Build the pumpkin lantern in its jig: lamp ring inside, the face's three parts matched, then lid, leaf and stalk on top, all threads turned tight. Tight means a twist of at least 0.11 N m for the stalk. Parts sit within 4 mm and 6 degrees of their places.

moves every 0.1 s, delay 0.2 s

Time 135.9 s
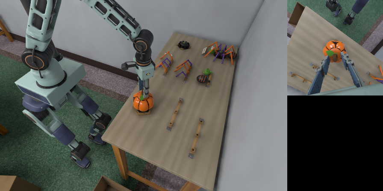C550 R502657393501600501456499590050e430537407

R500494500500500500520
R500483500
R500469500
R500459500
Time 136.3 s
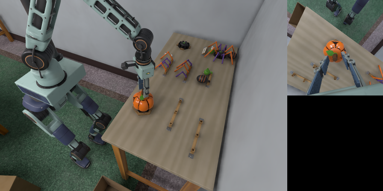C550 R502654393501600501456499590057e429537407

R500461500
R500471500
R500482501
R500489501
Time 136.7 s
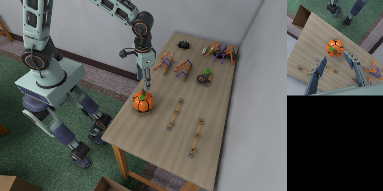C550 R502638392501600501456500590070e422533407

R500494500
R500497499
hold
R500499500
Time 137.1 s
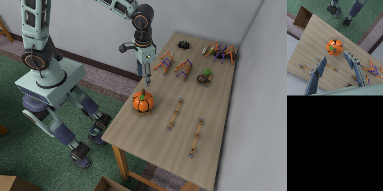C550 R502635393501600501456499590070e421532407

hold
hold
hold
hold
